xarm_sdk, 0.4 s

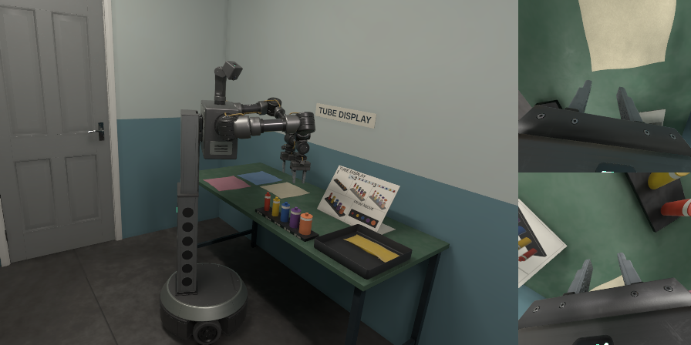R 521 -102 982, 0 0 -100, -100 0 0, 46. L 519 108 982, 0 0 -100, 100 0 0, 46. Base. Camera -182 -1987 1636, 23 93 -30, 97 -21 7
right.set_servo_cartesian([520.6, -101.8, 981.8, 179.9, 0.1, -90.1])
right.set_gripper_position(356)
left.set_servo_cartesian([519.3, 108.0, 981.9, -179.7, 0.1, 90.1])
left.set_gripper_position(359)
base.move(0.0, 0.0, 0.0)

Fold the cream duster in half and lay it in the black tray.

right.set_servo_cartesian([520.1, -102.0, 981.9, 180.0, 0.1, -90.1])
left.set_servo_cartesian([519.0, 107.7, 982.1, -179.8, 0.0, 90.1])
base.move(0.0, 0.0, 11.1)
